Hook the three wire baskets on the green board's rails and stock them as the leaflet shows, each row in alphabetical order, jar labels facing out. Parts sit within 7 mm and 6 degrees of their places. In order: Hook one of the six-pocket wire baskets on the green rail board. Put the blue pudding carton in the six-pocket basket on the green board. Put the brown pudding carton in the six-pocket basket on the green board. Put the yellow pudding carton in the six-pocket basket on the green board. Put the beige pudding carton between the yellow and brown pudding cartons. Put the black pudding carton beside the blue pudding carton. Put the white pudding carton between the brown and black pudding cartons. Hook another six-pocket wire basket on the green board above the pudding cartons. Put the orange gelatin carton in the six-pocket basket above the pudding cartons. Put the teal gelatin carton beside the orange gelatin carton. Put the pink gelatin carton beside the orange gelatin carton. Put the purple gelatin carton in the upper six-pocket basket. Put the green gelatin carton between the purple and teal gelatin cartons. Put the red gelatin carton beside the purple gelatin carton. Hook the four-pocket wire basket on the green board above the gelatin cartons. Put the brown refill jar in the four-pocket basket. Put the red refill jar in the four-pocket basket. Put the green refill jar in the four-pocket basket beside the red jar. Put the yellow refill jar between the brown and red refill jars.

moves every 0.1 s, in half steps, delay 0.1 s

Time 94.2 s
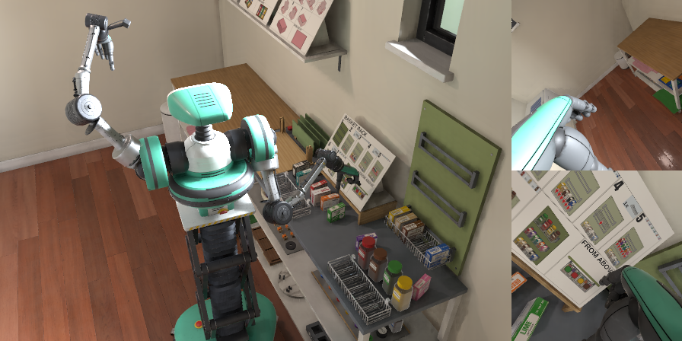C536 R586828669508598484591499542069t515490623i515604624m507543574r490541566l478540559e508806602 L349681691500600500532500405096t515512623i521394624m504394625r487393622l472396602e347685601

R452514601494498499500e540516553
R452514603494498497500e522530575
R450514603494498497500e513530584
R450514601494498499500
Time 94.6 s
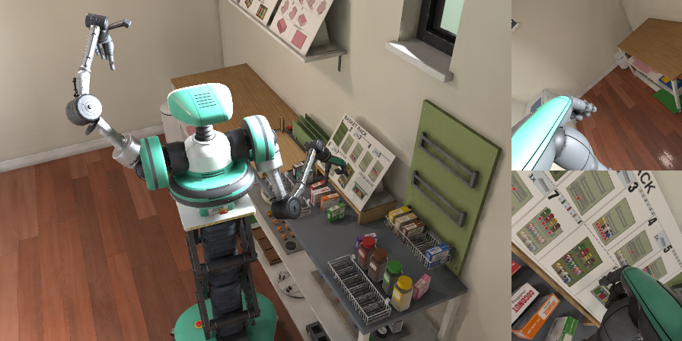C536 R576831690510597480590499543069t515490623i515604624m507543574r490541566l478540559e517808612 L349681691500600500532500405096t515512623i521394624m504394625r487393622l472396602e347685601

R452514601492498499500
R452514601492498497500
R452512601494498497500
R450514601494498497500
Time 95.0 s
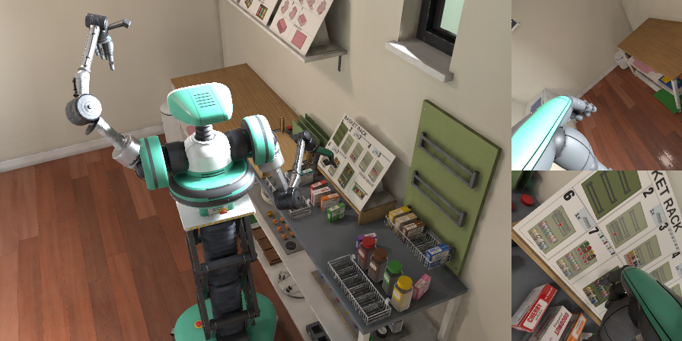C536 R566834712513596474590500544069t515490623i515604624m507543574r490541566l478540559e520812631 L349681691500600500532500405096t515512623i521394624m504394625r487393622l472396602e347685601

R450514601494498497500e502498591
R450514601494498497500e498492592
R452514601494498497500
R452514601494498497500
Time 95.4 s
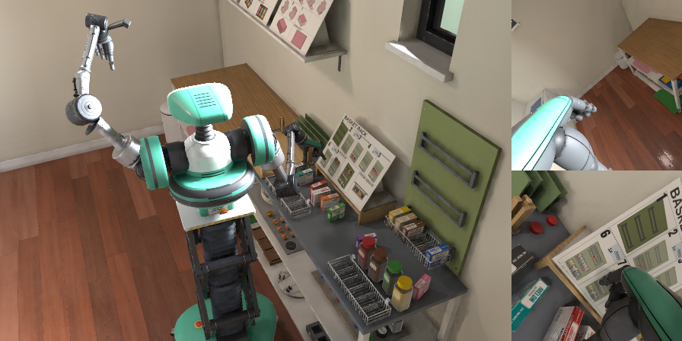C536 R555836733515594469589500545069t515490623i515604624m507543574r490541566l478540559e520812651 L349681691500600500532500405096t515512623i521394624m504394625r487393622l472396602e347685601

R451518599496498500500
R456524590496498500500
R461532576496498498500
R472540555498498498500
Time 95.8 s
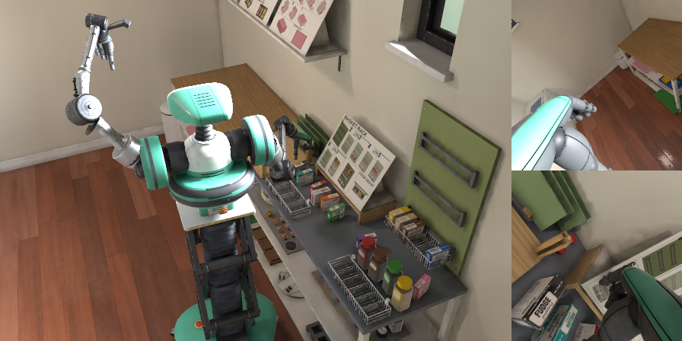C536 R546840753517592465589501545069t515490623i515604624m507543574r490541566l478540559e514807671 L349681691500600500532500405096t515512623i521394624m504394625r487393622l472396602e347685601

R480546532500498500500
R490538513
hold
hold
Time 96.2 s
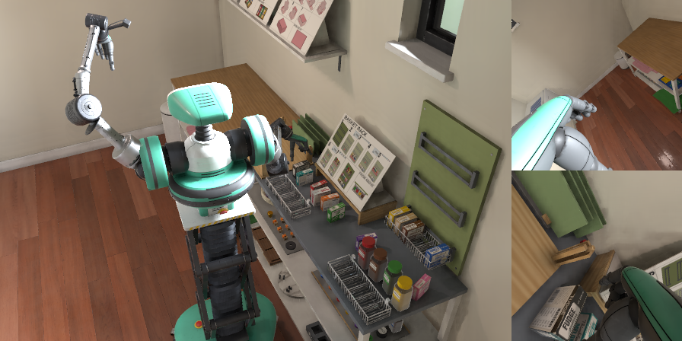C536 R543848760518591464589500546069t515490623i515604624m507543574r490541566l478540559e510804679 L349681691500600500532500405096t515512623i521394624m504394625r487393622l472396602e347685601

hold
hold
R500516500
R498532498
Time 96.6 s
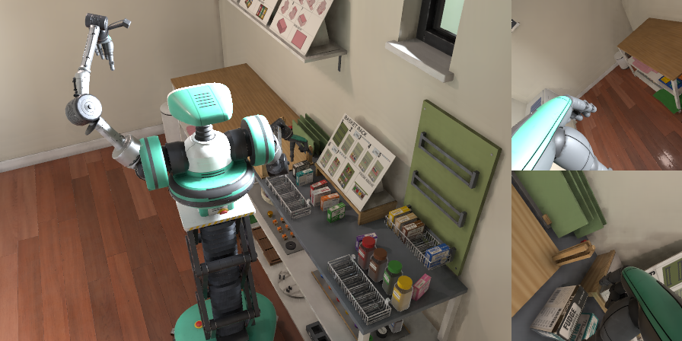C536 R542848760518592465589500546069t515490623i515604624m507543574r490541566l478540559e510804679 L349681691500600500532500405096t515512623i521394624m504394625r487393622l472396602e347685601

R498540498
R498540498
R498534498
R498524498
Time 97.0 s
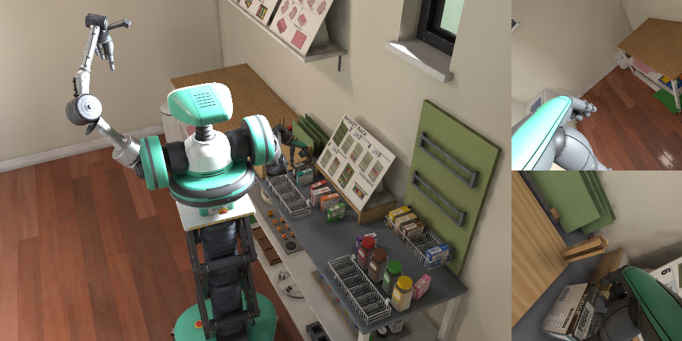C536 R542857759518592464589500546069t515490623i515604624m507543574r490541566l478540559e509804679 L349681691500600500532500405096t515512623i521394624m504394625r487393622l472396602e347685601

R500512498500500500500
hold
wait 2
Rt500508501i500495501
hold
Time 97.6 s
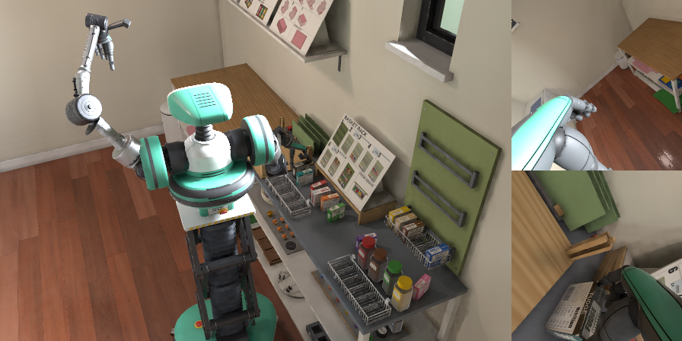C536 R542859759518592464589500546068t515490624i515604624m507543574r490541566l478540559e509804679 L349681691500600500532500405096t515512623i521394624m504394625r487393622l472396602e347685601

Ri500494501
Rt500502500i500495500
Rt500503501i500497501
Rt500511502i500491502m500500498r500500498l501500499
Rt500518501i500485502m500500497r500500497l501500497
